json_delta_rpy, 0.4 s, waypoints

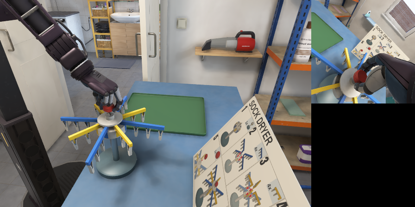R 24 -560 233, -1 2 -100, 50 -86 -2, 27, tips 12 18 104, 20 59 106, 6 58 105, -8 36 47, -18 35 43. Base. Camera -286 -998 556, 66 55 -52, 64 -77 -1

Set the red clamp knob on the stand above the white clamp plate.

{"arm": {"position": {"x": 0.3, "y": -0.3, "z": -7.2}, "grip": 0.15, "thumb": {"thumb_x": 0.9, "thumb_y": 12.4, "thumb_z": -2.8}, "index": {"index_x": -1.0, "index_y": -6.7, "index_z": -1.3}, "middle": {"middle_x": -0.2, "middle_y": -5.7, "middle_z": -1.7}, "ring": {"ring_x": -0.1, "ring_y": 0.1, "ring_z": -0.3}, "little": {"little_x": 0.6, "little_y": -0.7, "little_z": 0.5}}, "base": {"forward": 0.0, "left": -0.1, "turn_left": 0.0}}
